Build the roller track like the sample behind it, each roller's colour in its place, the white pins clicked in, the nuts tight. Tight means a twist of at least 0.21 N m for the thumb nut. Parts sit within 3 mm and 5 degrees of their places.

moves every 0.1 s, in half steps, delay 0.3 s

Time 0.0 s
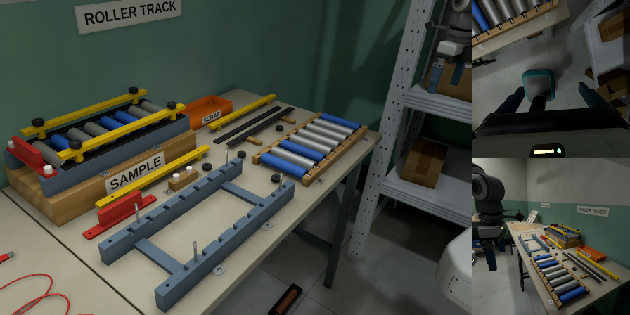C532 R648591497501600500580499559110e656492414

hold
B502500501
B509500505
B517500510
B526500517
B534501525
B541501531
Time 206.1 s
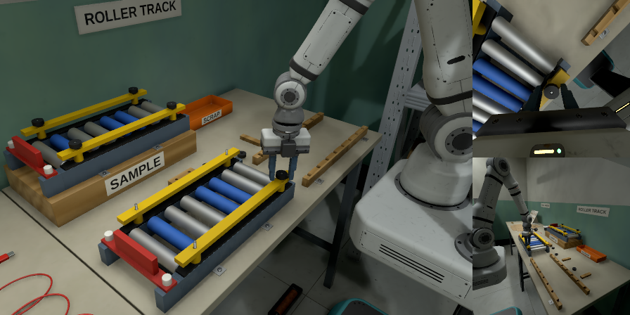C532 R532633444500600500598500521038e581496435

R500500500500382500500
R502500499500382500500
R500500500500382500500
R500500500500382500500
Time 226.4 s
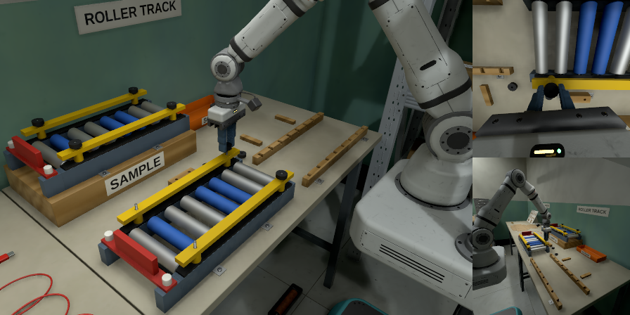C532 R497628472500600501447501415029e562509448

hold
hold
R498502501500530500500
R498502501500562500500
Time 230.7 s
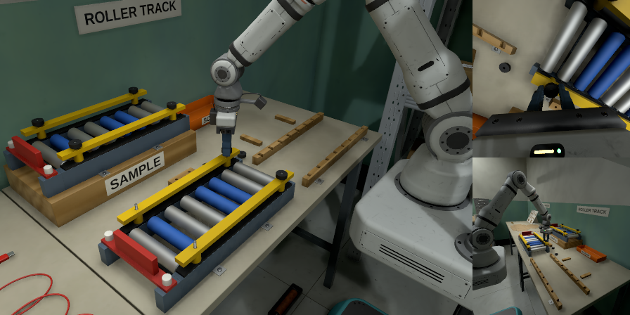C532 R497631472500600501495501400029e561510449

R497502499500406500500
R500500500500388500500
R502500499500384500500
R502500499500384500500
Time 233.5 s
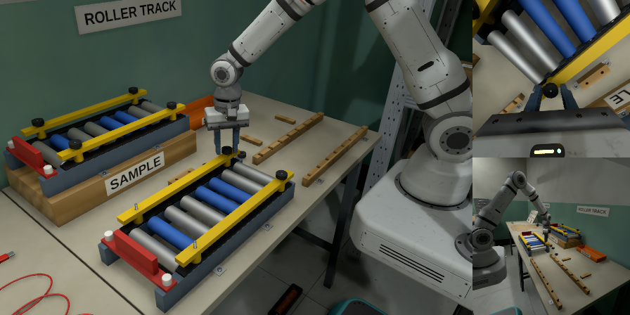C532 R496632472500600501407501464037e560510449

hold
hold
hold
R502500499500516500483
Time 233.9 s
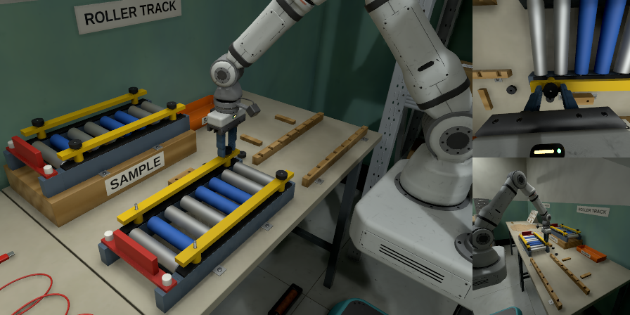C532 R496632472500600501445501417037e560510449

R502500499500534500500
R500498500500568500500
R500498500500596500500
R500498500500612500500
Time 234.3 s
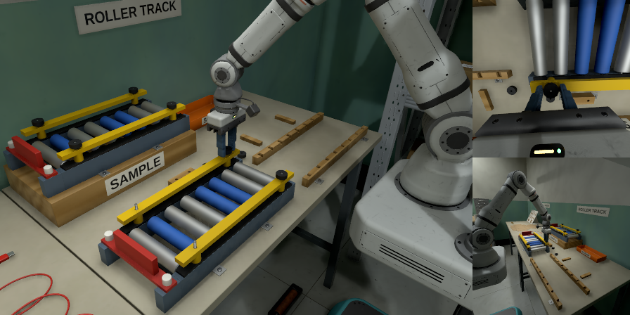C532 R497632472500600501440501420030e560510449

R500498500501616502500
R500498500501616502500
R500498500500616500500
R500498500501616502500
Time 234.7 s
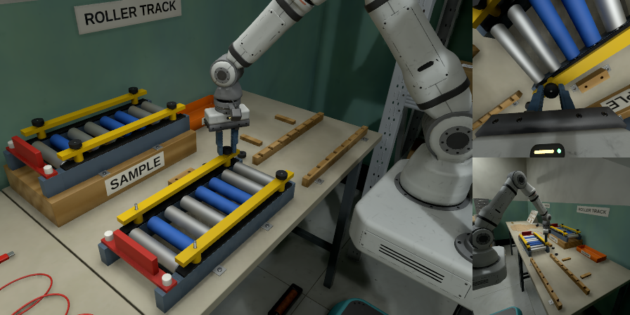C532 R497632472500600501404501474029e560510449

R500498500501616502500
R500498500501616502500
R500500500501616502500
R500500500501616502500
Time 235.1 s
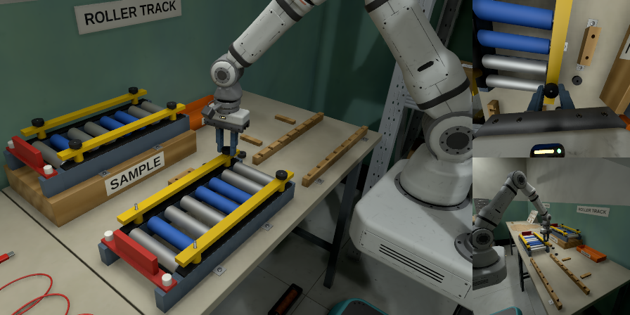C532 R497632472500600501414500551029e560510449

R500500500501616502500
R500500500503616501500
R500500500502616499500
R500500500502616499500
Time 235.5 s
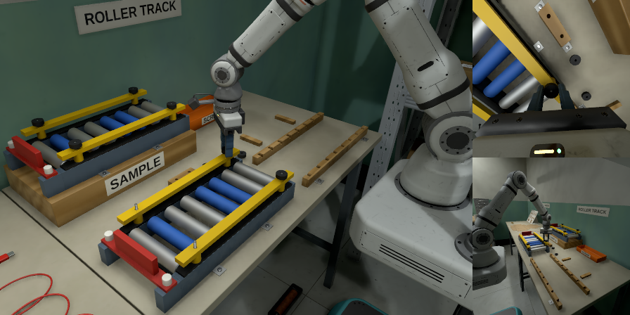C532 R497632472500600500478500597029e560510449

R500500500502616499500
R500500500502616499500
R500500500503616501500
R500500500502616499500
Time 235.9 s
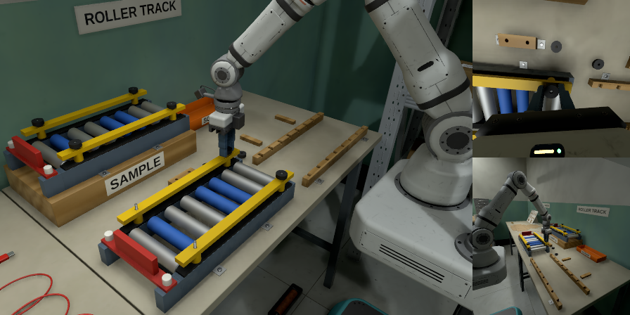C532 R497632472500600500555500584029e560510449

R500500500500616500500
R500500500500616500500
R500500500500616500500
R500500500500616500500
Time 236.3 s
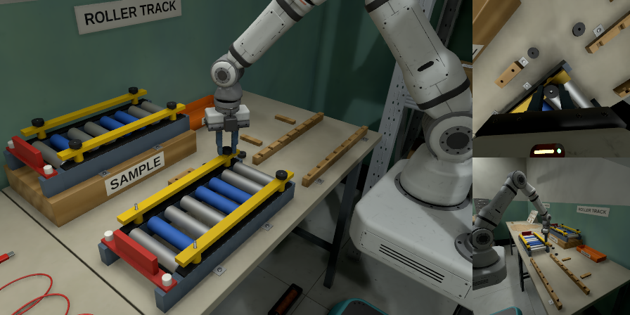C532 R497632472500600501598500518029e560510449

R500500500500616500500
R500500500500616500500
R500500500500616500500
R500500500502616499500
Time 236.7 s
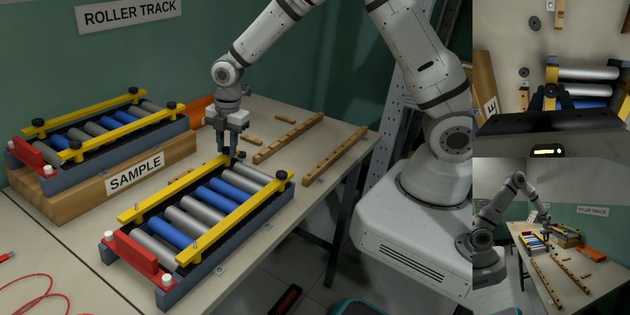C532 R497632472500600501581500442029e560510449

R500500500502608499500
R500500500500572500500
R500500500501530502500
hold
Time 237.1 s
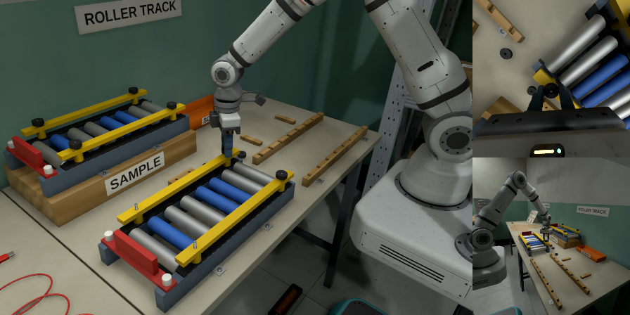C532 R497632472500600501515500401029e560510449

hold
R500500500500488500510
R500500500502472499509
R500500500502438499500
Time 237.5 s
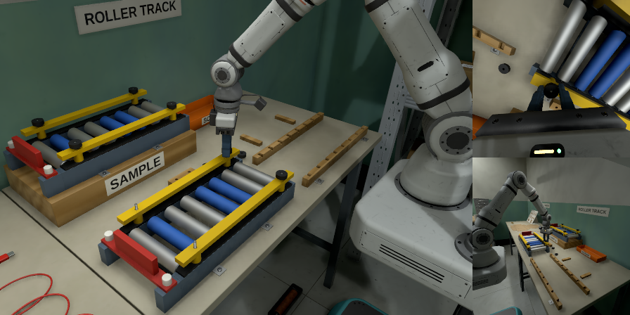C532 R497632472500600501493501400029e560510449

R499498498500406500500
R500498500500388500500
R500500500500384500500
R500500500500384500500
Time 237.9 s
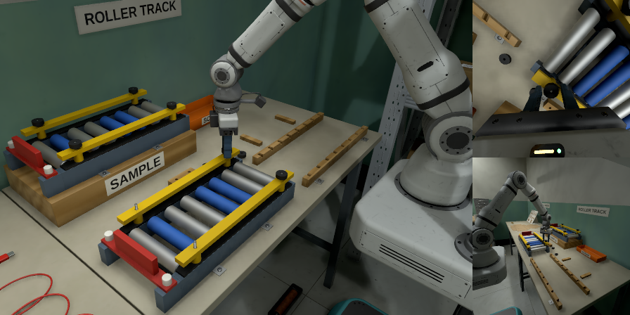C532 R497632472500600501522501402038e560510449

R500500500499384498500
R500500500499384498500
R500500500499384498500
R500500500500384500500
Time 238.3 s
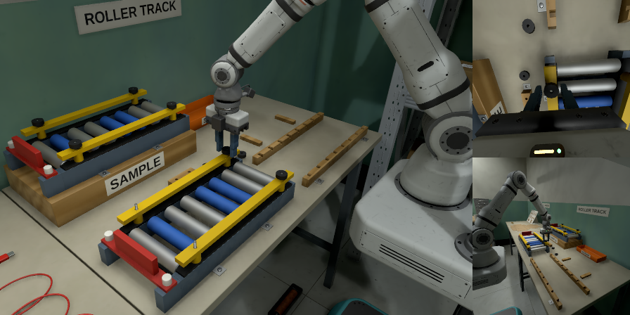C532 R496632472500600501585501448038e560510449

R500498500500384500500
R502498499500384500500
R500500500499384498500
R500500500499384498500
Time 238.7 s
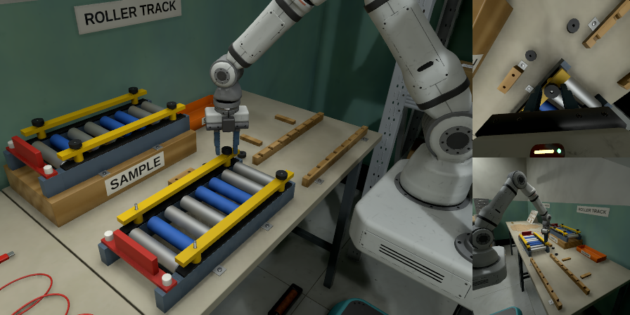C532 R496632472500600501597500526038e560510449

R500500500499384498500
R502500499500384500500
R502500499500384500500
R500500500500384500500
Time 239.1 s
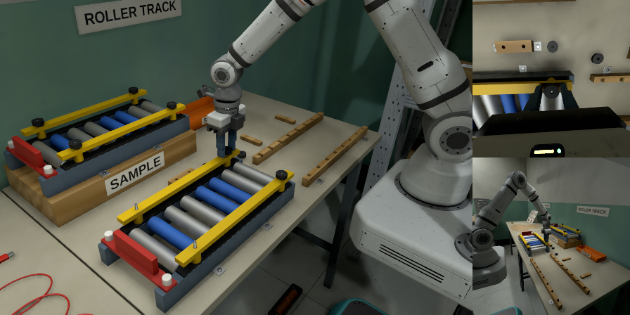C532 R496632472500600501548499588038e560510449

R500498500499384498500
R500500500499384498500
R500500500500384500500
R500500500500384500500
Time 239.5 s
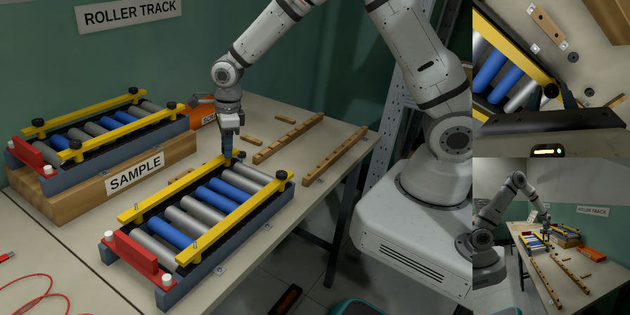C532 R496632472500600501470499595038e560510449

R501498502500384500500
R500500500500384500500
R500500500500384500500
R500500500500382500500
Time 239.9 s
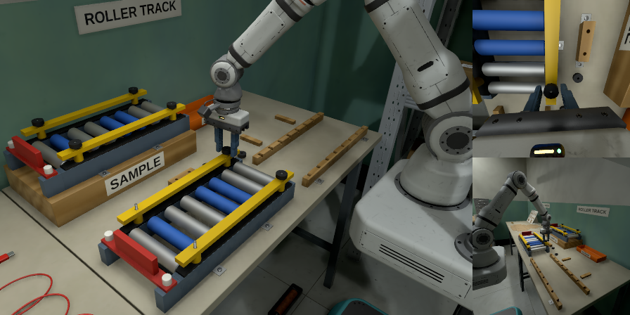C532 R496632472500600501410500544038e560510449

R500498500499382498500
R500500500499384498500
R500500500500392500500
R500500500500430500500
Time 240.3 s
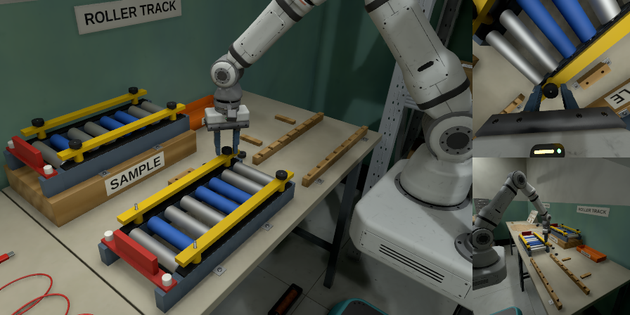C532 R496632472500600501406500465038e560510449

R502498499500470500500
hold
R500500500
hold
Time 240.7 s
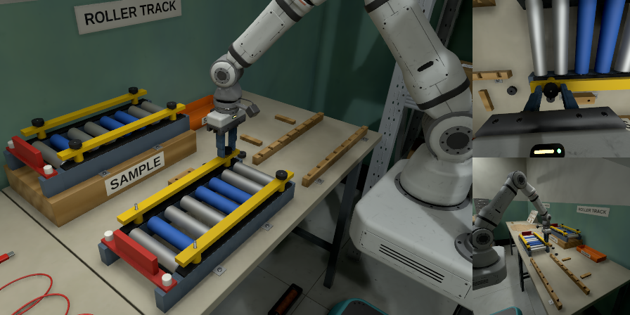C532 R496632472500600501443501418038e560510449

R500500500500508500482
R500500500500522500500
R500500500500550500500
R500500500500584500500
R500500500501606502500
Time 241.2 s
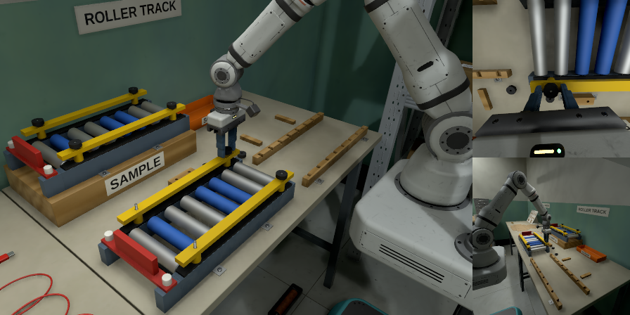C532 R496632472500600501443501418034e560510449

R500500500501616502500
R500500500501616502500
R500500500501616502500
R500500500501616502500
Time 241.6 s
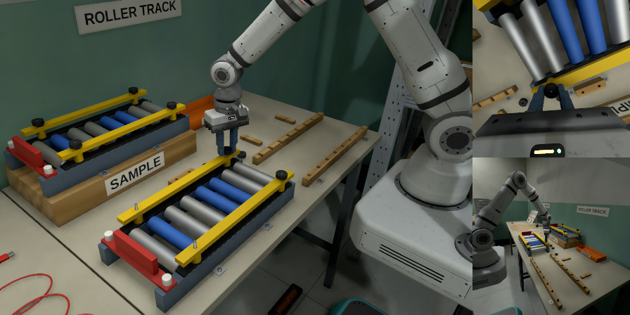C532 R497632472500600501410501456027e560510449

R500500500501616502500
R500500500501616502500
R500500500503616501500
R500500500503616501500
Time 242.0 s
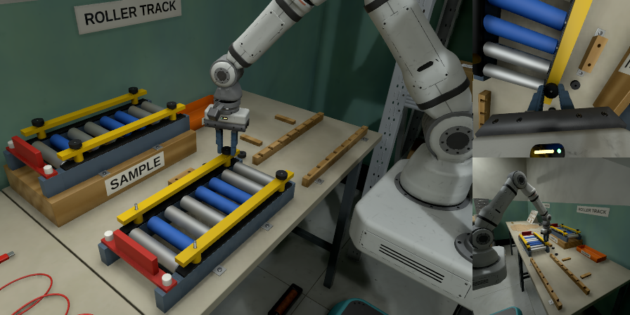C532 R497632472501600501406500535027e560510449

R500500500503616501500
R500500500503616501500
R500500500503616501500
R500500500503616501500
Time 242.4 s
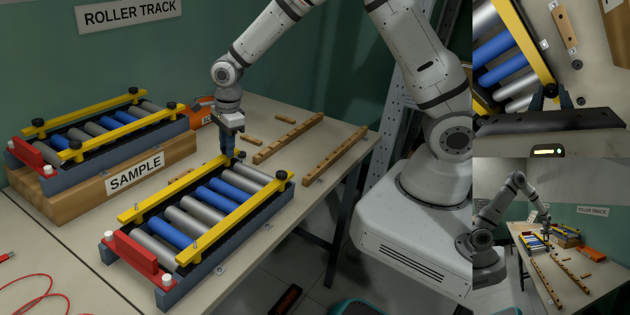C532 R497632472500600500460500592027e560510449

R500500500502616499500
R500500500502616499500
R500500500502616499500
R500500500502616499500
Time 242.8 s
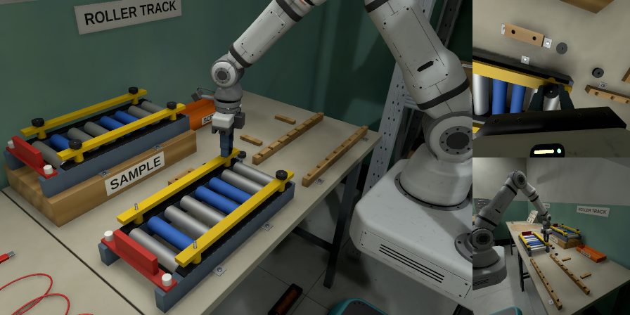C532 R497632472500600500539500592027e560510449

R500500500502616499500
R500500500502616499500
R500500500500616500500
R500500500500616500500
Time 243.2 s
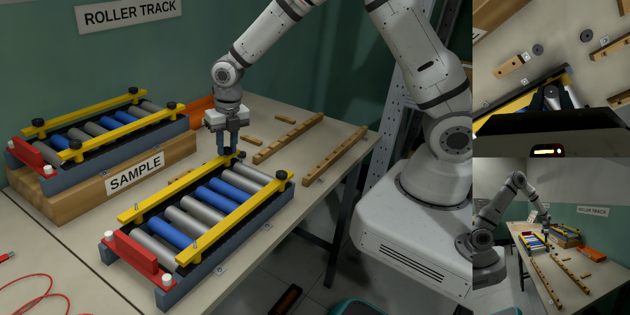C532 R497632472500600501593500536027e560510449

R500500500500616500500
R500500500500616500500
R500500500500616500500
R500500500500616500500
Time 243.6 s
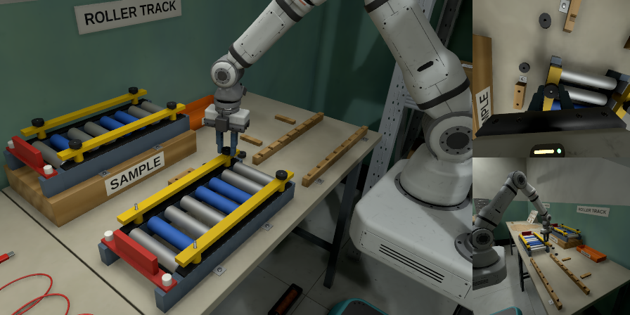C532 R497632472500600501591500458027e560510449

R500500500503616501500
R500500500502592499500
R500500500502550499500
hold
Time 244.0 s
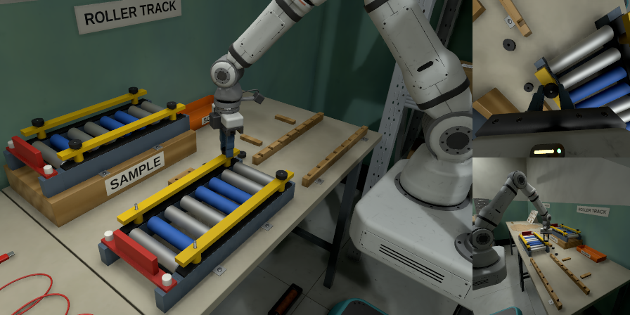C532 R497632472500600500532500405027e560510449

hold
hold
R500500500502488499510
R500500500502472499500
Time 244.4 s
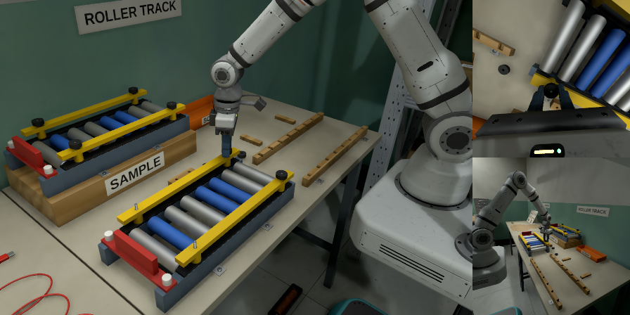C532 R497632472500600500491500400027e560510449

R500500500502438499500
R500500500502406499500
R500500500500388500500
R500500500500384500500
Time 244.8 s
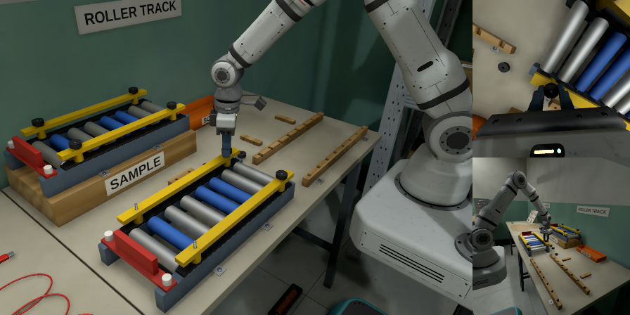C532 R497632472500600500499500400028e560510449

R500500500500384500500
R500500500500384500500
R500498500500384500500
R500498500499384498500
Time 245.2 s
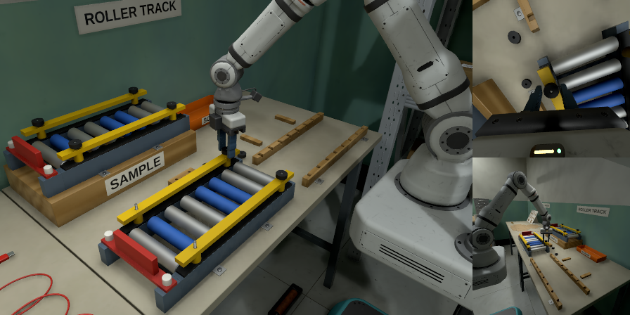C532 R496632472500600501564501423037e560510449

R500500500499384498500
R500500500500384500500
R500500500500384500500
R502498499500382500500
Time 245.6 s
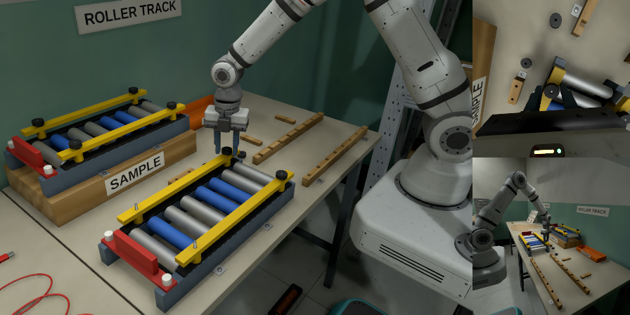C532 R496632472500600501600500494037e560510449

R502500499499382498500
R500500500499384498500
R500500500500384500500
R500500500500384500500
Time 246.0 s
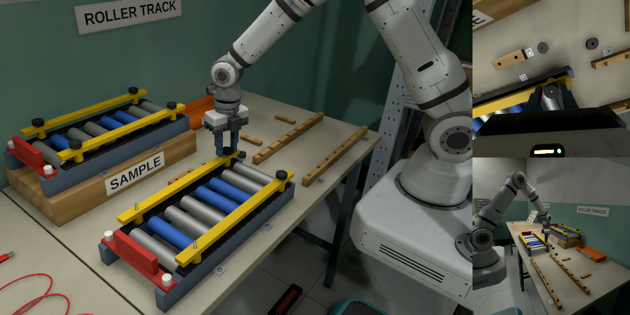C532 R496632472500600501573499568037e560510449

R500500500500384500500
R500500500500384500500
R500500500500384500500
R502498499500384500500
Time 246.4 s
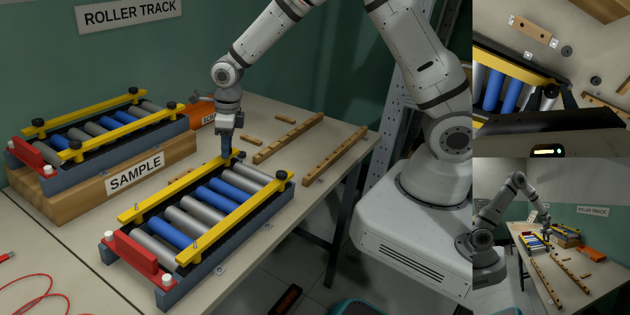C532 R496632472500600501501499600037e560510449

R500498500499384498500
R500500500499384498500
R500500500500384500500
R500500500500384500500
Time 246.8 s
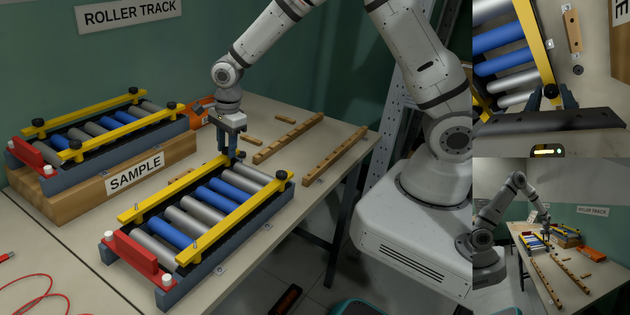C532 R496632472500600501429499570037e560510449

R500498500500384500500
R500500500500384500500
R501500502500384500500
R503500501500392500500
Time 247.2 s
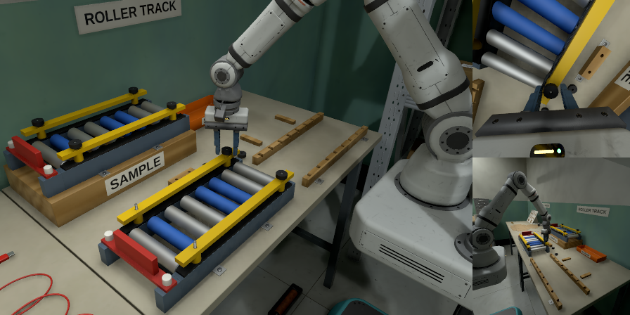C532 R496632472500600501400500497037e560510449

R500500500500428500500
hold
hold
R500498500500500500500
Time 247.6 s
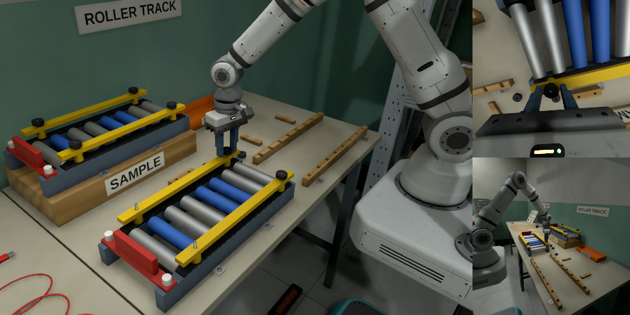C532 R497632472500600501432501427037e560510449

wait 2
R502500499500516500482
R502500499500536500500
R500500500500568500500
R500500500500596500500
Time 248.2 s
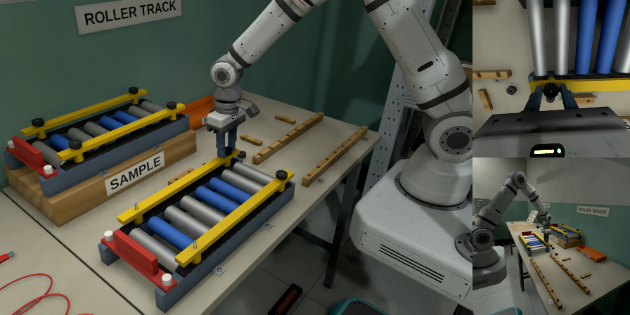C532 R496632472500600501443501418037e560510449

R500500500500612500500
R500500500501616502500
R500500500501616502500
R500500500500616500500
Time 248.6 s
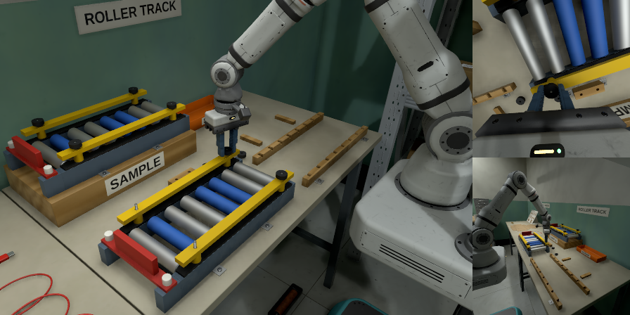C532 R497632472500600501414501449027e560510449

R500500500501616502500
R500500500501616502500
R500500500501616502500
R500500500501616502500
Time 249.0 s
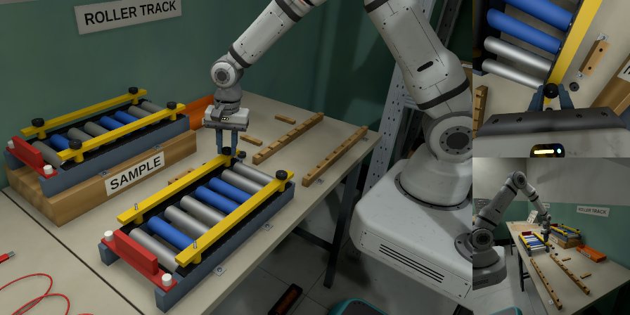C532 R497632472500600501404500527027e560510449

R500500500503616501500
R500500500503616501500
R500500500503616501500
R500500500502616499500
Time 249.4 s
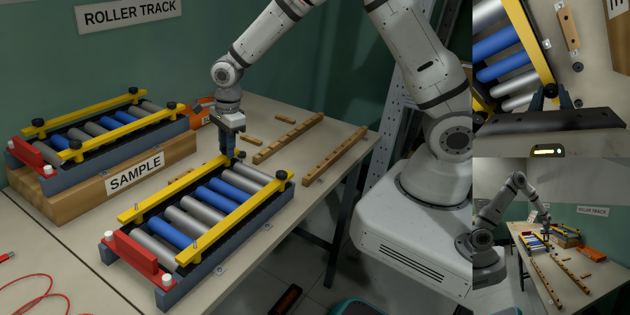C532 R497632472500600500453500588027e560510449

R500500500502616499500
R500500500502616499500
R500500500502616499500
R500500500502616499500
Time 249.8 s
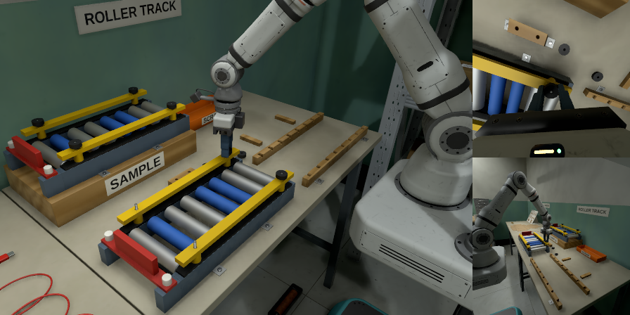C532 R497632472500600500531500595027e560510449

R500500500502616499500
R500500500502616499500
R500500500502616499500
R500500500502616499500
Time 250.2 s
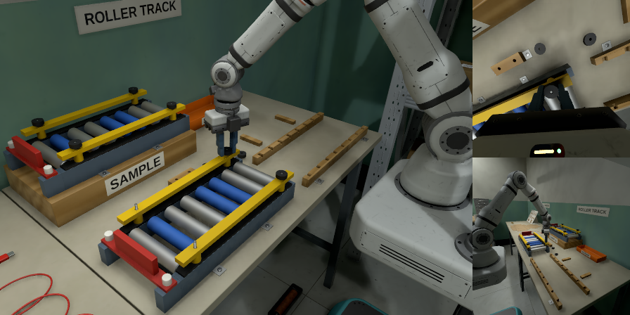C532 R497633472500600500590500544027e560510449

R500500500500616500500
R500502500500616500500
R500502500500616500500
R500502500500610500500
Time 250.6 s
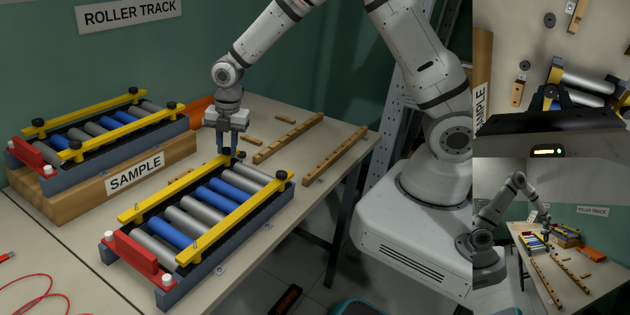C532 R497633472500600501594500465027e560510449

R500502500502586499500
R500502500502558499500
R500502500500542500500
R500502500502540499500
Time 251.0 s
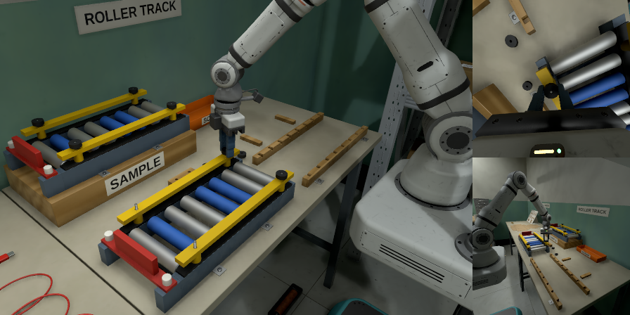C532 R497633472500600500541500409027e560510449

R500502500502538499500
R500502500502536499500
R500502500502524499500
hold
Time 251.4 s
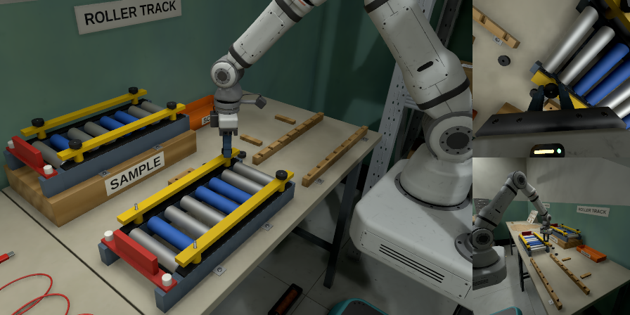C532 R497633472500600500506500400027e560510449

hold
R500502500502488499510
R500502500502470499500
R500500500500436500500
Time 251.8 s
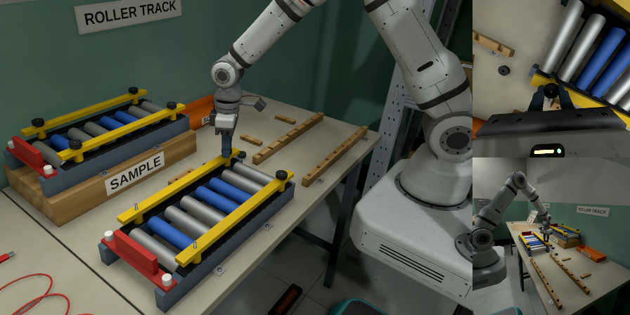C532 R497633472500600500489500401027e560510449

R500498500500406500500
R500498500500390500500
R500500500500386500500
R500500500500386500500
